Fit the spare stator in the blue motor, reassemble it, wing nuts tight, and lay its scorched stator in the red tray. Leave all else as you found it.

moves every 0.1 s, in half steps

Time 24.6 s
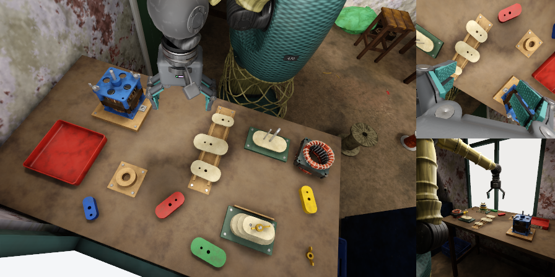C563 R491604324500600500400500498112e571505405

hold
B500500495
B500500482
B500500466
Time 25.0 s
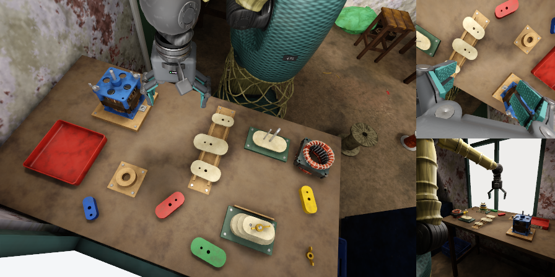C563 R486604328500600500400500502112e569505406

R497500503 B500500451
R497500503 B500500440
B500500435
R499498502 B500500435
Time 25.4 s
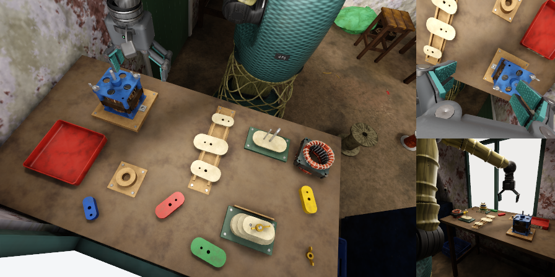C563 R461605352500600500402500520112e558505412

B500500441
B500500450
R503500499 B500500464
R503500497 B500500481
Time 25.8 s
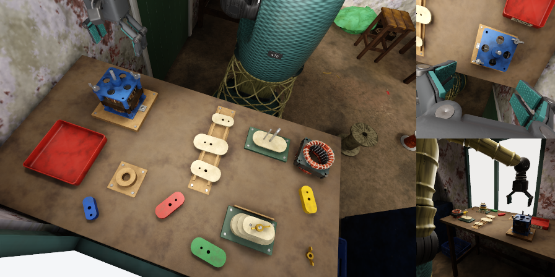C563 R446604372501600500405501533112e549504419

hold
R504500495
hold
hold
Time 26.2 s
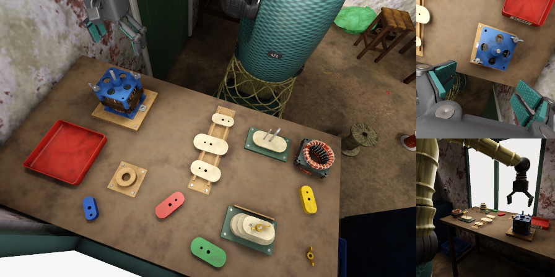C563 R446605371500600500406500533112e549505419

R501500498500506500500
R506502496500534500500e510508485
R510506491500564500500e512508486
R511508489500578500500e507504492
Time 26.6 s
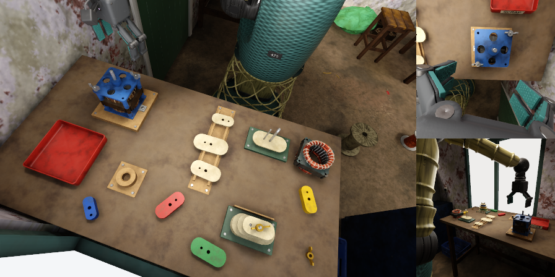C563 R448606370500600500421500562112e551506417

R511508489500582500500e497496507
R511508489500584500500e495494511
R511508489498584499500e500498506
R512508487498584499500e501500503
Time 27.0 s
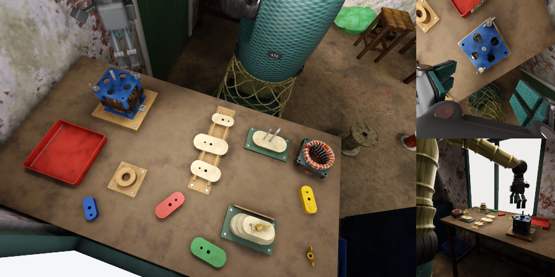C563 R450608367501600500474501597112e550506418

R512508487500584500500e502498501
R511508489500580500500e501498503
R509514493500562500500e500500500
R506516496500542500500e505506489
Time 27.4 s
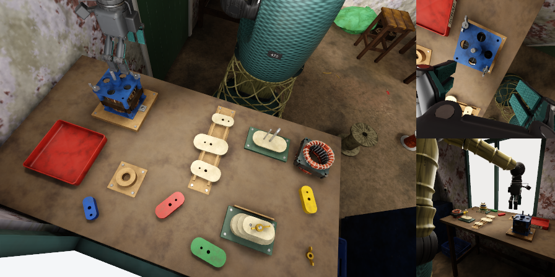C563 R452610365500600500526500597112e551506418

R503510497500520500500
hold
hold
hold
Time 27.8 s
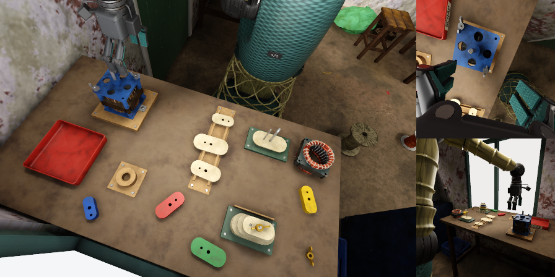C563 R452611365500600500531500595112e551506416

R500518500500500500460
R500534500500500500460
R499540502500500500460
R501538503500500500460
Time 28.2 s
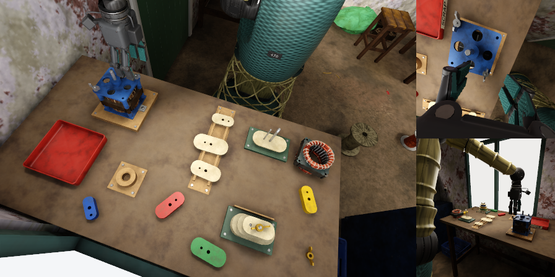C563 R452618365500600500531500595071e549507414

R502536501500500500466
R500532500
R500530500
R502526501
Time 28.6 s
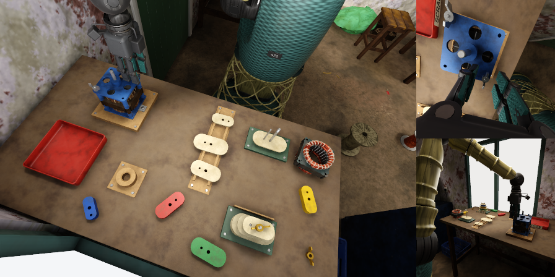C563 R452625365500600500531500595040e547508412

R502516501
hold
hold
R500500500500500500460
hold
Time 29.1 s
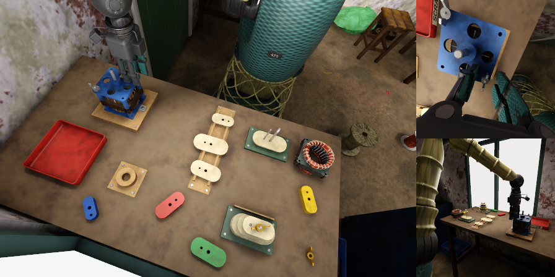C563 R452626365500600500531500595039e546508412

hold
hold
hold
hold
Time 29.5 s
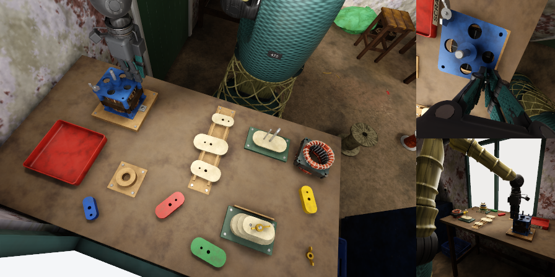C563 R452626365500600500531500595009e546508412

hold
hold
R499498502500484500500
R499498502500466500500
R501498503500448500500
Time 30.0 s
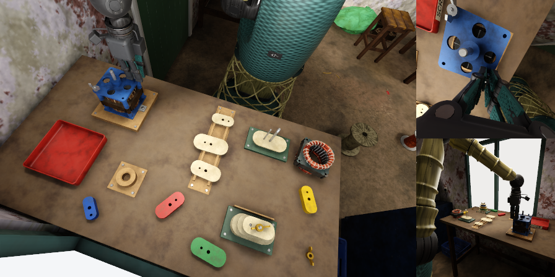C563 R452626365500600500519500598008e544507414

R501498503500432500500
R501500503500412500500e444474559
R501500503500396500500
R501500503500390500500
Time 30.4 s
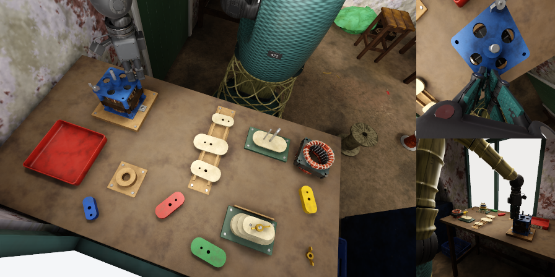C563 R452626365500600500457500590008e532502426

R501500503500396500500
R501500503501434498500
R500500504
R500500504500496500500
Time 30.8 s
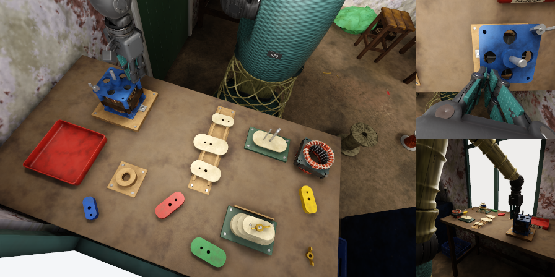C563 R452626365500600500419500559008e521500436

hold
hold
R500500504500538500531
R500500504500574500500
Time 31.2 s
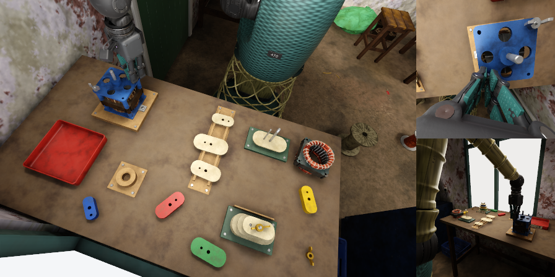C563 R452626365501600500432501573010e523500434

R501500503500588500500
R501500503500590500500
R503500497500588500500
R503500497500588500500
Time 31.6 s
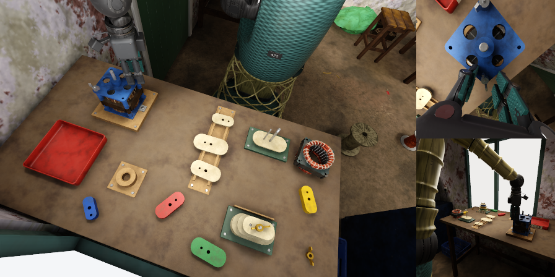C563 R452626365500600499492501600040e537503422

R500500500500588500500
R500500500500588500500
R501500498500586500500e536522460
R504498495500580500500e513506490
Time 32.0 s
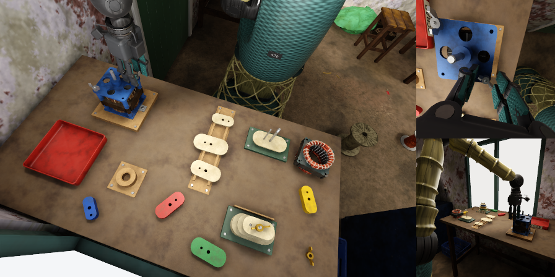C563 R453626365500600499555500583040e548509410

R524494477500550500500e507494514
R550488462500518500500e512486529
R566490497e517470559
R560496548500502500500e523466572
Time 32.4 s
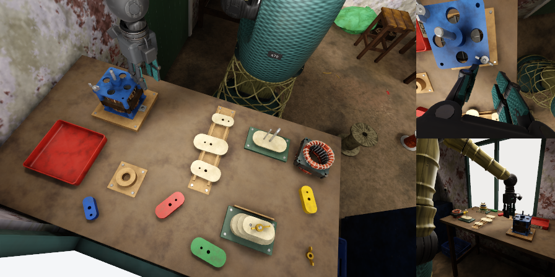C563 R463625363500600500568500574040e551506416

R513498570
R464498561500502500500
R441502556
R436500552501504498500
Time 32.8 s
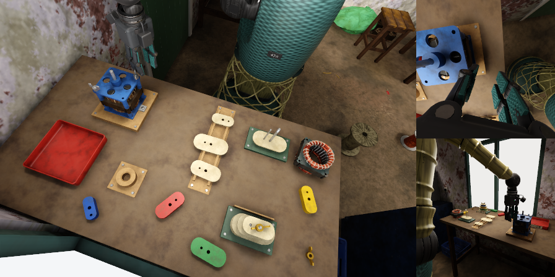C563 R456625377500600499569500572040e547502425

R440498510
R451500461502502501500
R493502439501504503500
R536500437
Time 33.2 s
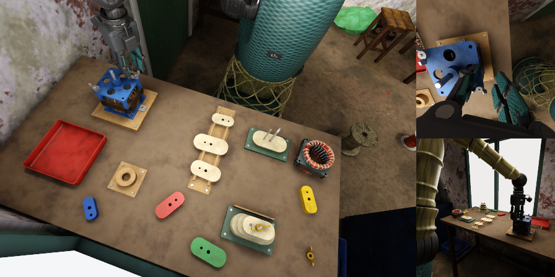C563 R449625371500600500571500571039e540504420

R561496441499502502500
R562498448500502500500
R561502488
R553500534498504499500e535484542
